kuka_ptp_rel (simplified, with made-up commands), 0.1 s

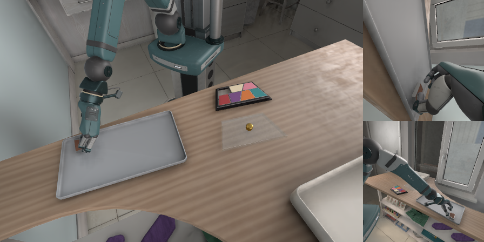R joints -12 24 110 -7 -54, 671 116 23, 52 -39 -76, 60 80 1, 18, tips 17 24 106, 17 70 107, 6 43 74. Torso joints 491. Base. Camera 735 601 530, -46 -42 -78, -58 81 -9

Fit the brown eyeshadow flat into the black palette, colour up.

PTP_REL {A1 0.11, A2 -0.06, A3 -0.40, A4 0.90, A5 2.43}
GRIP(21.9)
SET_thumb({thumb_x -1.1, thumb_y -4.8, thumb_z 0.0})
SET_index({index_x -0.7, index_y 4.2, index_z 0.1})
